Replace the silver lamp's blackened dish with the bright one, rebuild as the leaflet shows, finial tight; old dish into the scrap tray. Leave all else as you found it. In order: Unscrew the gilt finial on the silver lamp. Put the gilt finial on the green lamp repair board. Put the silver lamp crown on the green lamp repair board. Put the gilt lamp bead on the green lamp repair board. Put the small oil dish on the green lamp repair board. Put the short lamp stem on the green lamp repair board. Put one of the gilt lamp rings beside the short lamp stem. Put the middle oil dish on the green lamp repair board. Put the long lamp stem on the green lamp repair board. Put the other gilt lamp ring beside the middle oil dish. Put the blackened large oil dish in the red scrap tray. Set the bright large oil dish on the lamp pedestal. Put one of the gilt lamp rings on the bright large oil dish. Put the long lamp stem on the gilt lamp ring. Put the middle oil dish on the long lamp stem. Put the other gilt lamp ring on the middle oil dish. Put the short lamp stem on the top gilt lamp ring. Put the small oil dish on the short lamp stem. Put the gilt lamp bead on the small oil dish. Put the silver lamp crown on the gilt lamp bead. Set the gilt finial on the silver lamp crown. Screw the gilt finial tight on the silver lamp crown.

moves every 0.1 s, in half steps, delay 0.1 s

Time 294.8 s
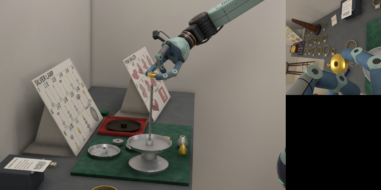C515 R510568563434552445538586535035t500528602i521511647m478512647e626492588

R496522502500500497500
R500516500
R500512500500500500500
R500508500
Ri498500500m504500500
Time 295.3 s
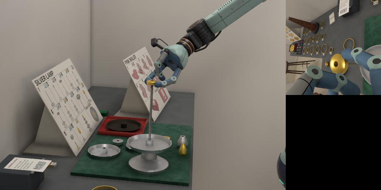C515 R510573563435552444539585535035t500528603i521511647m478512647e622493588

Ri497500499m507500500
Ri496500499m509499500
Ri494500498m513498498
R500508500i492499497m515498496
R500520500i490499496m517498493
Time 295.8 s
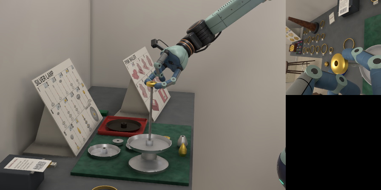C515 R510574563435552444539585535036t500528602i522512647m478512649e622493588

R499538502
R499550502
R499566502i495502500m502505499
R497570500i504500502m490503503
R497572500m481504505
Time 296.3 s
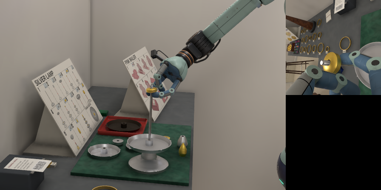C515 R510584563435552444539585535025t500528602i514512644m489510644e616495589

R500572500m491501502
R503574500m499499500
R501572498i501500500m505498499
R500572500
R500566500
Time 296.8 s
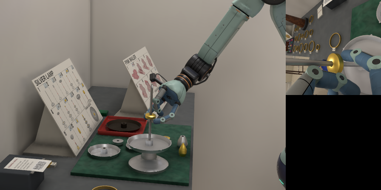C515 R510604563435552444539586535035t500528603i519511646m477512647e602502591

R500554500
R501542498
R501528498
R500518500
hold
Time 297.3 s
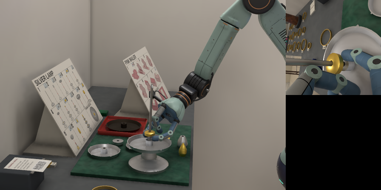C515 R510618563435552444539586534034t500528602i520512646m480511647e592509592

hold
hold
hold
Ri508504500m491506500
Ri510505500
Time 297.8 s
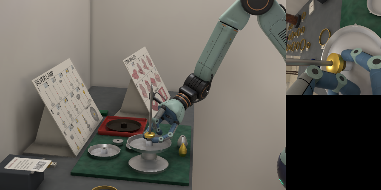C515 R510619563435552444539586535034t500528602i520512646m480511647e592510592

hold
hold
hold
hold
hold
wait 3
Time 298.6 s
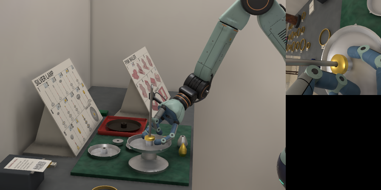C515 R510619563435552444539586535048t500528602i530517646m471517647e592510592

hold
R511484508
R521466518
R536468536
R547480554
R558502572
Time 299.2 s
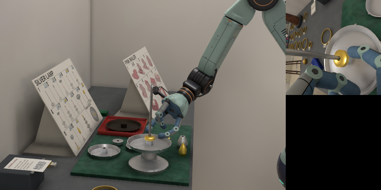C515 R514614567435552444539586535048t500528602i530517646m471517647e597506594

R569522588
R573532590497500500500
R573538593
R569538588
R566536583
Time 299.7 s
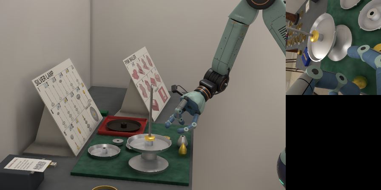C515 R533619590434551444538586533048t500528603i530517646m471517647e600506607

R554526569500498500500
R537516547
R519508524500500500500
hold
hold
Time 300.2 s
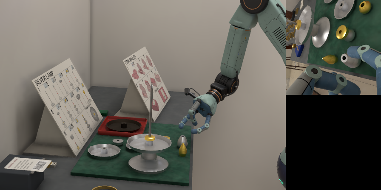C515 R545624606434550443538587533048t500528602i530517646m471517647e602510619

hold
Ri503502500m497502500
hold
hold
hold
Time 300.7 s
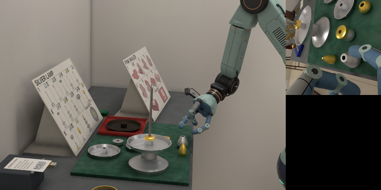C515 R545624606434550443538587533052t500528602i532518647m468519647e602510619

hold
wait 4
R490518490
R480536480
R481548481
R488554489
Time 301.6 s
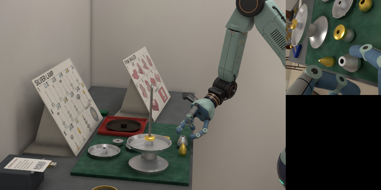C515 R543630603435550443538587533053t500528603i533518647m468519647e598513620

R496542495
R500526497
R500512500
hold
hold
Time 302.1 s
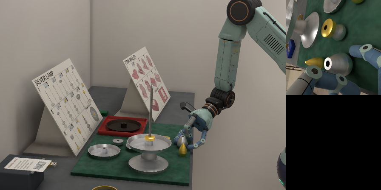C515 R542638602434550443538587533053t500528602i533518647m468519647e591521623

hold
Ri491495500m509494500
Ri490495500
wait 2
Ri494497499m506498498
Ri492496498m509497497
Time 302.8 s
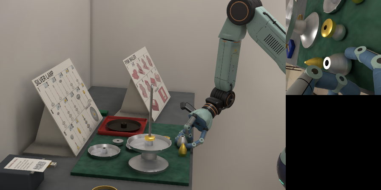C515 R542638602434550444538587533042t500528602i526515647m474514647e592521623

Ri490495498m511497497
Ri488496497m513497496
Ri486497496m515497496
Ri484499494m516497495
hold
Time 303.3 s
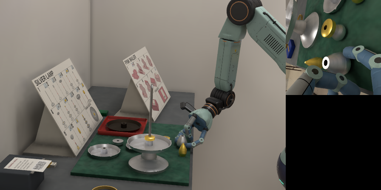C515 R542638602434550443538587533040t500528602i525512648m476513647e592521623

hold
R500478500
R497454498
R493428490
R487410481
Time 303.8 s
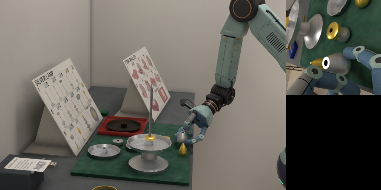C515 R541633602434550444538587533039t500528603i525512647m476513647e594517621

R482400474
R475396469i497501500m502501500
R470400466i496502499m503501499
R468398462i494503498m504501498
R467402461i491502497m507500497
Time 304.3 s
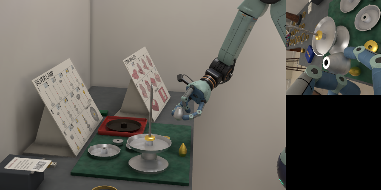C515 R536606595435551444538586533041t500528602i526513648m475514647e611500603

R465402457i489500496m510499497
R463404453i488497496m512498497
R459410450
R456414445
R454420441
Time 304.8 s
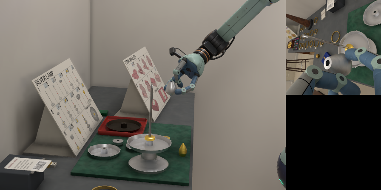C515 R526581582435551444538586533042t500528602i524516647m475514647e626492591

R450432439
R447444437
R456468445
R466486458
R482496477
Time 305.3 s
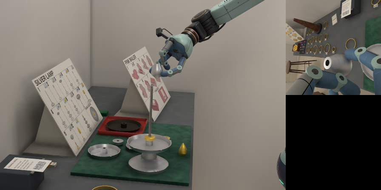C515 R513564566435551443538586534041t500528603i524516647m475514647e629491588

hold
R500500500499500502500
hold
hold
R500512500502500504500
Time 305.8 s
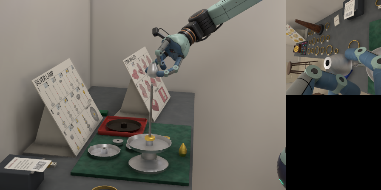C515 R510564563435550443538587533041t500528602i524516647m475514647e627492588

R500524500504500508500
R500526500504502508500
R500520500
R501516498
R500512500
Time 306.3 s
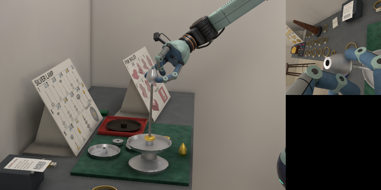C515 R510569563432548445534587535041t500528602i524516647m475514647e626492588

hold
R500502500
hold
hold
R500510500
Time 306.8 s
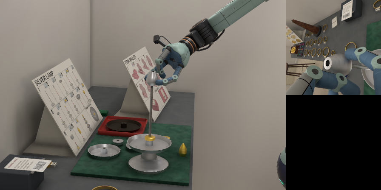C515 R510570563432548445534587535041t500528602i524516647m475514647e625492588

R500524500
R500542500
R500558500
R500568500
R500576500
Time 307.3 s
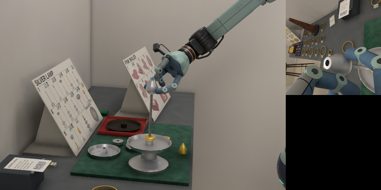C515 R510579563432548445534587535041t500528603i524515647m475514647e620494588

R500580500
R500580500
R500576500
R501574498
R501564498
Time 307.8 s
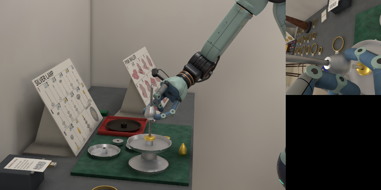C515 R510600563432548445534587535041t500528602i524515647m475514647e605501590

R500550500
R500532500
R502520501
R500508500
R500504500
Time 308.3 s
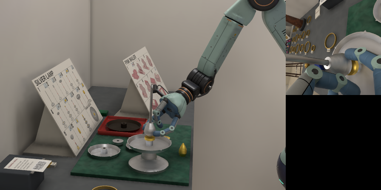C515 R510612563432548445534587535041t500528602i524515647m475514647e596507592

hold
hold
R500500500500498500500i506504500m494504500
Ri510506500m490506500
R500500500i514508499m486508499
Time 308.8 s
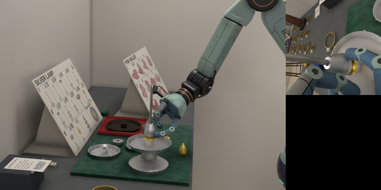C515 R510613563432548445533587535044t500528603i526516647m473515647e595507592

Ri507504500m493504500
Ri500499500m501500500
Ri496496500m505498500
Ri496496500m505498500
hold
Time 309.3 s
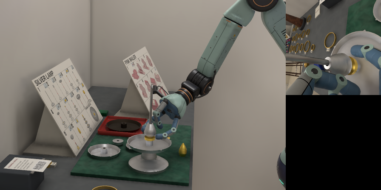C515 R510613563432548445533587535054t500528603i533519646m467519647e595507592

hold
hold
R510482507
R518464516
R523444529501500498500
R519434541
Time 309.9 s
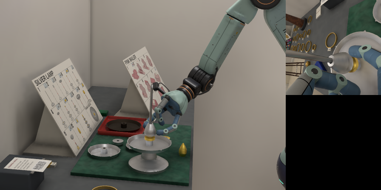C515 R512609564432548445533588535051t500528602i531518646m469518647e599504592

R496446546501500496500
R466466550501500496500
R435498549502500494500
R413524548502500494500
R405546542502502494500
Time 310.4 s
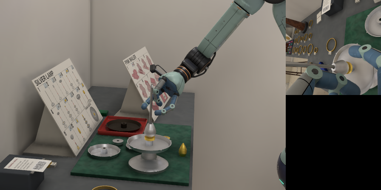C515 R507598577434551445537586536051t500528602i531518646m469518647e604502595

R408560534502502494500
R416572527502502494500
R422582522502502494500
R437588516504500495500
R453588510502500497500
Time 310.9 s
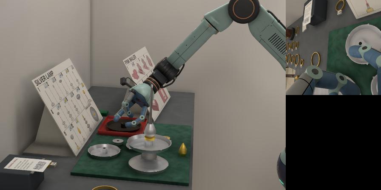C515 R483615586438557446543582537051t500528603i531518646m469518647e583520602

R471572506501502498500
R487552501
R497528498
hold
R500500500
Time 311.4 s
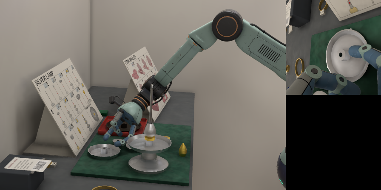C515 R476632588439558447544581538051t500528602i531518646m469518647e573533604

hold
Ri492495500m508495500
hold
Ri493496500
hold
hold
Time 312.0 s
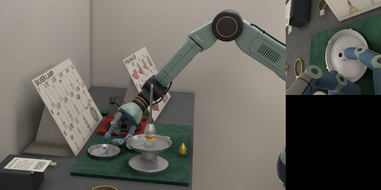C515 R476632588438558447544581538040t500528602i525514646m476514647e573533604

hold
hold
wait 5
R489508492
R479518482
R479526482501500498500
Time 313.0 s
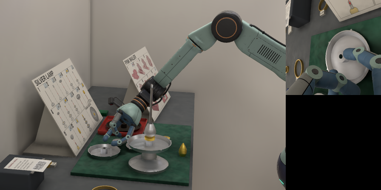C515 R475633586439558447544581538038t500528603i523513646m477513647e573534604

R487528488
R493522492
R497516498
hold
R500502500
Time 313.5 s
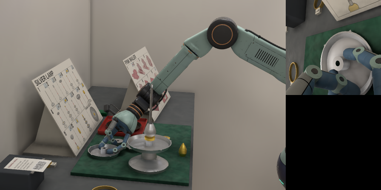C515 R472639584439559447545581539038t500528603i523513646m477513647e569540602

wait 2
Ri494497501m506497501
hold
Ri494497501m506496501
Ri492496499m508495499
Ri492496499m508495499
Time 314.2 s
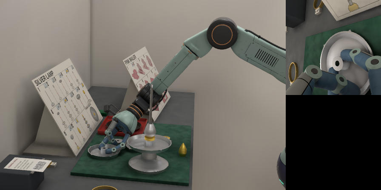C515 R472639584439559447545581539032t500528602i519511648m481511648e569540602

Ri491496499m509495498
Ri490497498m510496497
hold
hold
R500480500m510498497
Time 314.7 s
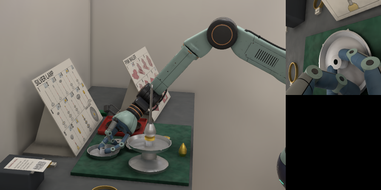C515 R472639584439559447545581539028t500528602i517508649m483508649e569540602

R500456500
R504430498
R507414498
R508402496
R512398494
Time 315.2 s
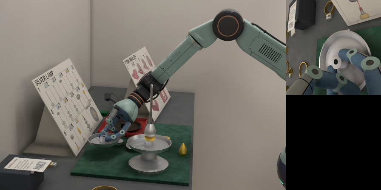C515 R473625584439559447545581539028t500528602i518508650m483508649e574531601

R516396492
R519396491
R521396488
R525396486
R532400484
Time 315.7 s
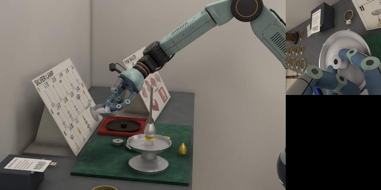C515 R477597581439559447545581539028t500528603i518508650m483508649e588514597

R537406480
R545408476
R553414472
R565430466
R577448459
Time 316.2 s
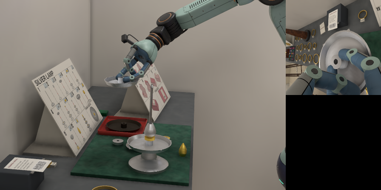C515 R488572575439559448545581539028t500528602i518508650m483508649e605501593

R580474459
R577498459
R560512469
R540514480
R520510490
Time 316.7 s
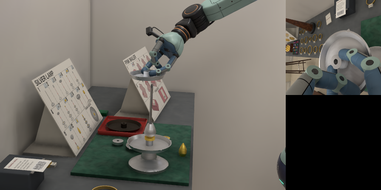C515 R508566565439559448545581539028t500528602i518508650m483508649e625492588

hold
hold
hold
R500508500500500503500
R500518500501500506500
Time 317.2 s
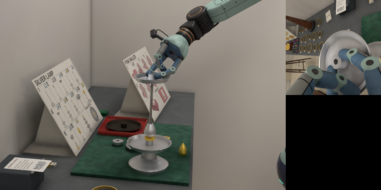C515 R511567564439559447545581539028t500528603i518508650m483508649e626492587

R500520500501500506500
R502516501
hold
R500502500
hold
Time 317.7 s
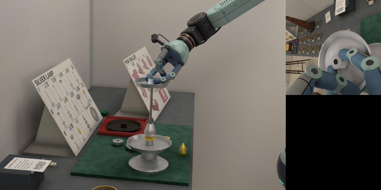C515 R511571564437557448542582539028t500528602i518508650m483507649e625492588

hold
R500510500
R500522500
R500538500
R500552500
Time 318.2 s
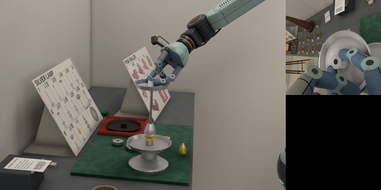C515 R511573564437557448542582539028t500528602i518508650m483507649e624492588

R500564500
R500572500
R501576498
R501572498
R500558500
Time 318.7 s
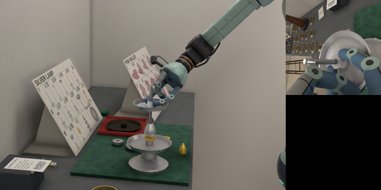C515 R511591564437557448542582539028t500528602i518508650m483507649e614496589

R500544500
R500530500
R501518498
R501508498
hold
